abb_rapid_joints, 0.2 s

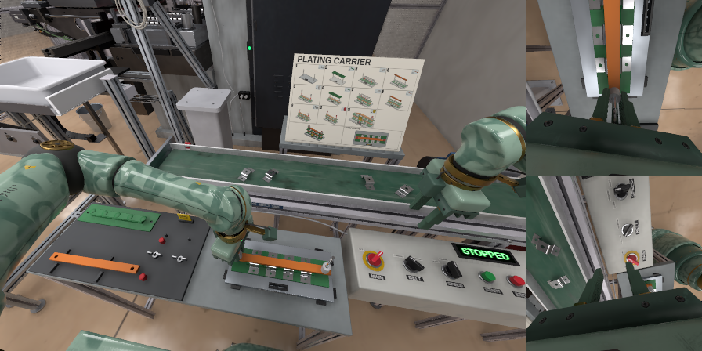R joints 89 62 -83 112 -130 112 103, 444 -303 994, 0 0 -100, -100 0 0, 41. L joints 83 34 -105 123 95 -93 16, 342 113 862, 0 0 -100, -97 25 0, 18. Torso joints 335. Base. Head 9 46. Camera 146 13 1373, 69 11 -72, 16 -99 0
T_ROB_R: MoveAbsJ [89.2,62.0,-82.6,111.7,-129.5,111.8,102.8], vmax, fine, tool0;
T_ROB_R: g_MoveTo 40.9;
T_ROB_L: MoveAbsJ [83.0,34.3,-104.7,122.9,95.5,-92.9,15.8], vmax, fine, tool0;
T_ROB_L: g_MoveTo 18.1;
Set_torso [335.2];
Set_base [0.0,0.0,0.0];
Set_head [9.3,45.9];

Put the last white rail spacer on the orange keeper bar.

T_ROB_L: MoveAbsJ [82.9,34.3,-104.7,122.8,95.4,-92.9,15.8], vmax, fine, tool0;
T_ROB_L: g_MoveTo 33.1;
Set_base [0.2,-0.2,0.0];
